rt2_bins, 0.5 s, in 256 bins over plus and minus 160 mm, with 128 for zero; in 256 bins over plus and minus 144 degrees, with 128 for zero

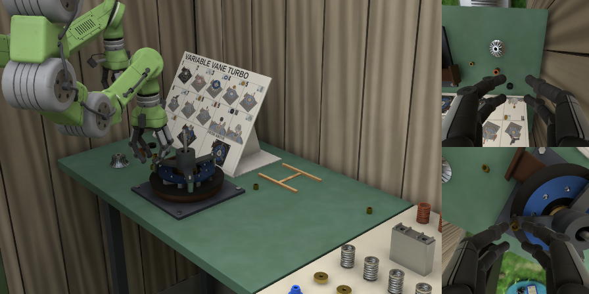R 409 14 102, 0 0 -100, 54 -84 0, 19, tips 19 -17 147, 18 18 147, -18 18 146, -18 -18 147. L 480 297 186, 0 0 -100, -2 100 0, 29, tips 19 23 147, 18 -22 147, -18 -23 146, -18 23 147. Base. Camera -370 -1286 773, 56 72 -40, 78 -62 -3

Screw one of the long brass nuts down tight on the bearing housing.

0 128 128 128 128 128 128 229 128 131 128 128 125 128 128 125 128 128 131 128 128 128 128 128 128 128 197 128 128 128 128 128 128 128 128 128 128 128 128 128 128 128
